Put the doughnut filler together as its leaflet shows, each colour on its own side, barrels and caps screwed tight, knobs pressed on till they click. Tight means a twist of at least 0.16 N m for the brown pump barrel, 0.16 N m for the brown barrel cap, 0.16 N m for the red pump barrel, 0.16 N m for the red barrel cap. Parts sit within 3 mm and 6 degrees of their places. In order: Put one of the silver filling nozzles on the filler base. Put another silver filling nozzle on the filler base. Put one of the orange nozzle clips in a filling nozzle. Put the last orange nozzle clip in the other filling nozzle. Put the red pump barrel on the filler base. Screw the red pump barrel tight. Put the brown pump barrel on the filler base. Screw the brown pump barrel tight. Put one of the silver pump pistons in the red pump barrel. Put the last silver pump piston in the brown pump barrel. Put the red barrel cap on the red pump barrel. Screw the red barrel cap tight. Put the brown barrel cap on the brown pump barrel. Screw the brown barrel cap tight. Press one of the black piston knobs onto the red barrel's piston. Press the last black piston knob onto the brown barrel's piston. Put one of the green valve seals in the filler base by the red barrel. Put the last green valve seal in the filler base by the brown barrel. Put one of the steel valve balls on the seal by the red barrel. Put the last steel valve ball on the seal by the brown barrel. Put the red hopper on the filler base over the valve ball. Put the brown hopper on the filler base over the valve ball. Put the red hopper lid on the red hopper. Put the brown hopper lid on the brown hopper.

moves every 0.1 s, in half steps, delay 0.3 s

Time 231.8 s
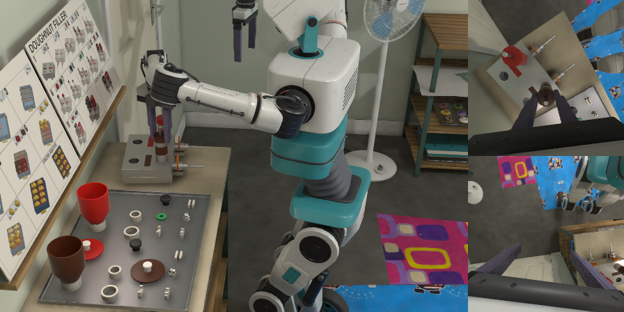C531 R511708773500600500463500407128e585635781 L443744683500600500589500454042e460664611

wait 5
L500500500500544500500e500500500
L500500500500588500500
L500500500500600500500
L500500500500602500500e498508496
L500500500500602500500
L500500502500602500500
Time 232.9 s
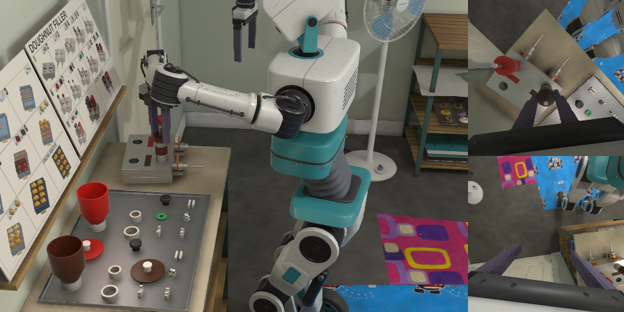C531 R511708773500600500463500407128e585635781 L443744683500600500568500427042e460665611

L500500502502602500500
L500500502502602500500e498508498
L500500502500602500500
L500500502502600500500
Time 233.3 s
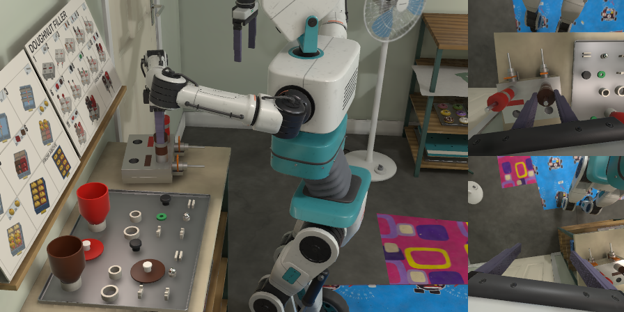C531 R511708773500600500463500407128e585635781 L443744683500600500487500401042e459669610

L500500502502600500500e498506498
L500500502500602500500
L500500502500602500500
L500500502502602500500e498508498
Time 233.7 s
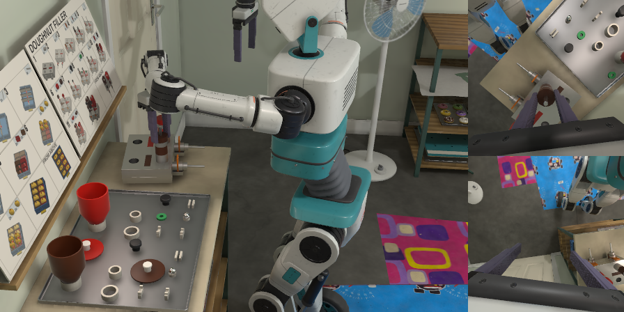C531 R511708773500600500463500407128e585636781 L443744683500600500427500432042e459670610

L500500502500602500500
L500500502500594500514
L502500502502558500500
L502500502500520500500
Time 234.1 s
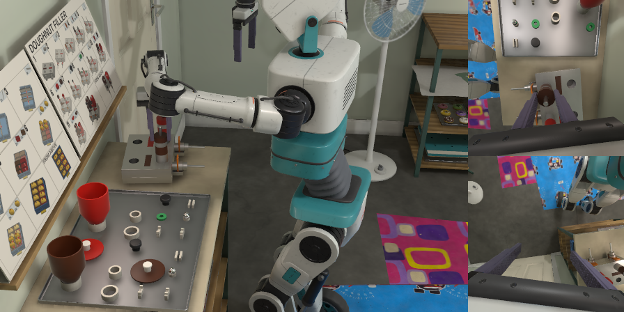C531 R511708773500600500463500407128e585635781 L443744683500600500401500513042e459672610

hold
hold
L500500500
L498500500500492500500
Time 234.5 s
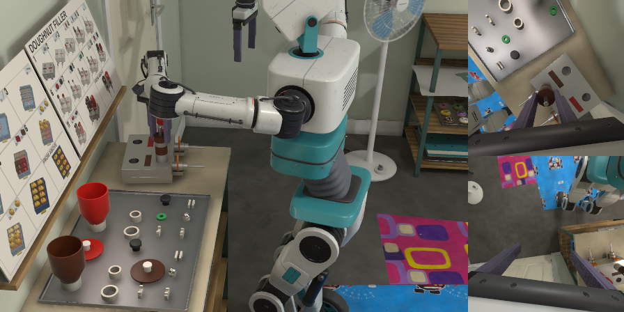C531 R511708773500600500463500407128e585635781 L443744683500600500412500547043e458673610

L500500500500456500500e502490496
L500500500500418500500
L500500500500402500500
L500500500500398500500e502490496
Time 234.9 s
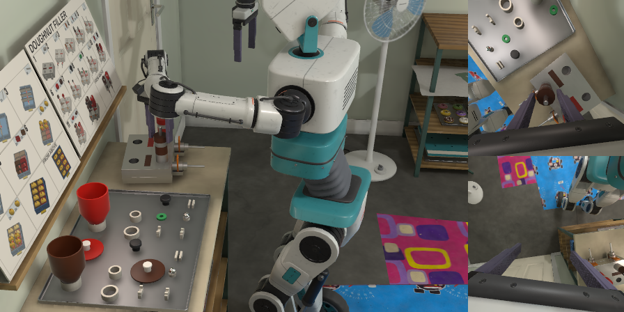C531 R511708773500600500463500407128e585635781 L443744683500600500409500541056e459672610

L500500498500398500500
L500500500500400500500
L500500500500400500500e502490500
L500500500500398500500
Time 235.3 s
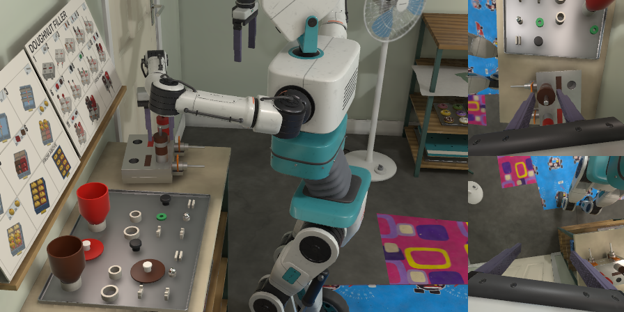C531 R511708773500600500463500407128e585635781 L443744683500600500403500477056e459671610

L500500500500398500500e502490500
L500500500502398500500
L500498502502400500500e504486500
L500500500500400498500
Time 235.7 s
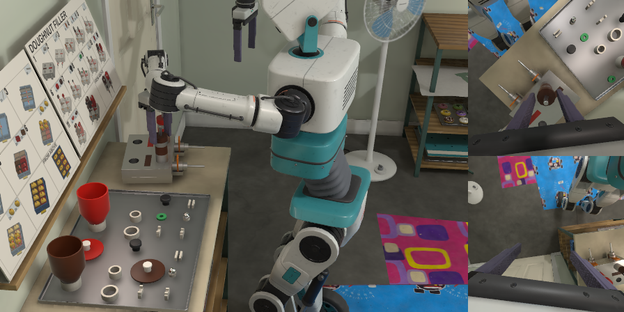C531 R511708773500600500463500407128e585635781 L443744683500600500447500415056e459669610

L500500500500398498500
L500500500500398500500e504484502
L500500500500400500500
L500500500500406500500
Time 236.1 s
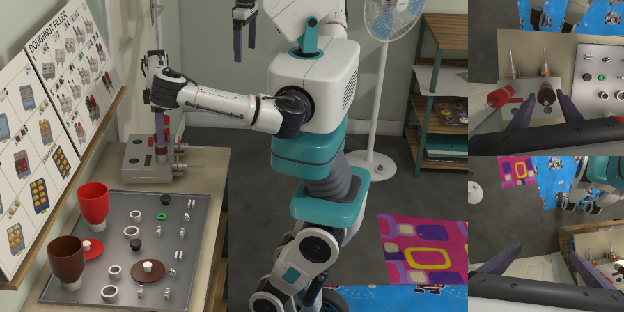C531 R511708773500600500463500407128e585636781 L443744683500600500523500403056e460667611

L500500500500442500500
L500500500500480500500
hold
L500500500500502500460
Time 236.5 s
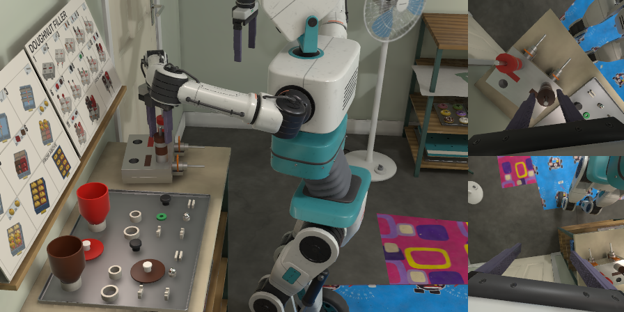C531 R511708773500600500463500407128e585635781 L443744683500600500584500446056e460664611

L500500500500502500460
L500500500500500500460
hold
L500500500500500500460
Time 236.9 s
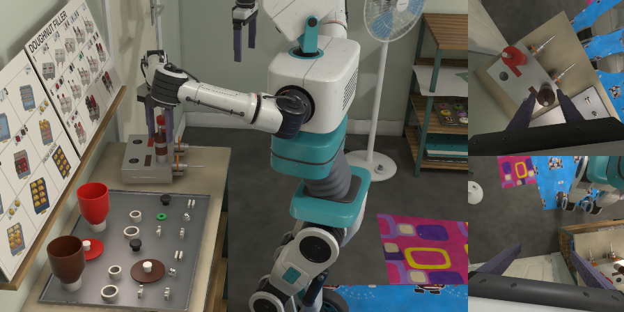C531 R511708773500600500463500407128e585635781 L443744683500600500588500453056e460664611

L500500500500500500490
L500500500500500500490
L500500500500500500490
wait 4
L500500500500544500500
L500500500500588500500e498506496
L500500500500600500500
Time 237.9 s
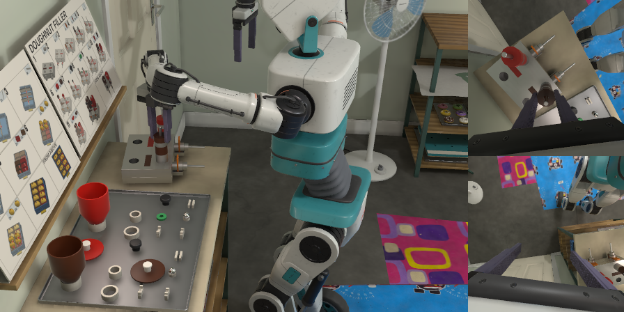C531 R511708773500600500463500407128e585635781 L443744683500600500588500453042e460664611

L500500500500600500500
L498500500500602500500e498510496
L498500500500602500500
L498500502500602500500
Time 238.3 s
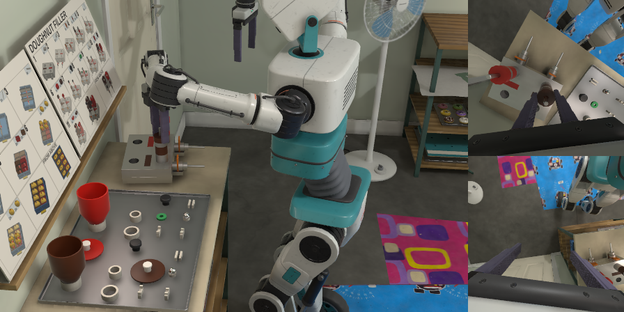C531 R511708773500600500463500407128e585635781 L443744683500600500553500415042e460666611

L498500502500602500500e498508498
L498500502502602500500
L498500502500600500500
L500500502500600500500e500504500
